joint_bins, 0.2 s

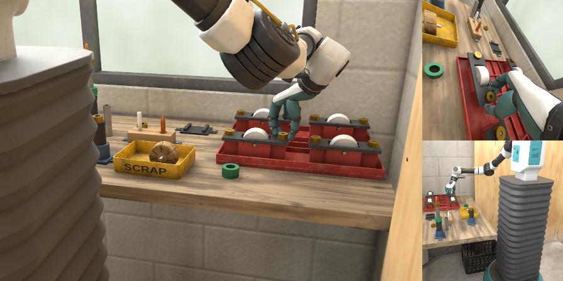R joints 16 46 69 76 -72 -62, 443 -494 81, 0 -1 -100, 74 67 -1, 31, tips 15 24 125, 23 70 125, 6 70 125, -10 40 66, -22 40 59. Torso joints 447. Base. Camera -547 -434 406, 93 12 -34, 13 -99 1

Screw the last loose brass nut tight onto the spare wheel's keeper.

160 118 89 119 93 74 83 128 128 128 128 128 128 128 128 128 128 128 128 128 128 128 128 128 128 128
